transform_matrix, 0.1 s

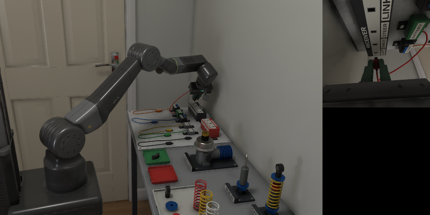R 748 406 911, 6 63 -77, -100 10 -1, 13. Base. Camera 68 -1015 1503, 30 87 -39, 95 -32 2
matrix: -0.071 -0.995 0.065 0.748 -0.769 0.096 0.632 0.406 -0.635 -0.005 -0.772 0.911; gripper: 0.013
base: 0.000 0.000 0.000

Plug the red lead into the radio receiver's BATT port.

matrix: -0.077 -0.995 0.069 0.748 -0.769 0.104 0.630 0.405 -0.634 -0.004 -0.773 0.910; gripper: 0.000
